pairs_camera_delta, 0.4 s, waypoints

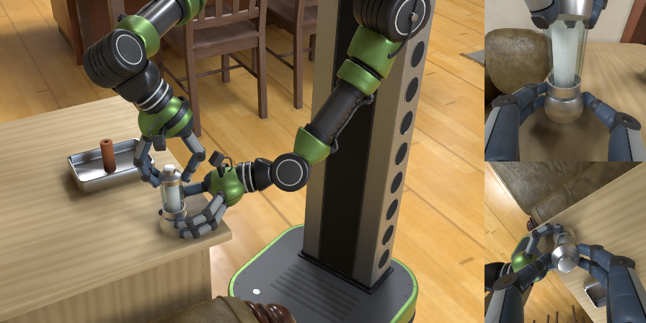R -126 24 1078, 0 82 57, -100 3 -5, 34, tips 0 -27 144, 12 25 146, -12 24 146. L -123 105 1136, -79 51 -33, -56 -41 72, 47, tips 0 32 145, 12 -30 146, -12 -35 145. Base. Camera 751, -1 -82 -57

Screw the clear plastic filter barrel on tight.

R: position x=-1 y=+1 z=-1 rotation rx=+0.5 ry=+51.7 rz=+34.8 grip=-15 thumb thumb_x=+0 thumb_y=+6 thumb_z=-1 index index_x=+0 index_y=-5 index_z=-1 middle middle_x=+0 middle_y=-3 middle_z=-1 | L: position x=+1 y=+0 z=+1 grip=-15 thumb thumb_x=+0 thumb_y=-33 thumb_z=-12 index index_x=+0 index_y=+27 index_z=-9 middle middle_x=+0 middle_y=+29 middle_z=-8 | base forward=+0 left=+0 turn_left=+0.0
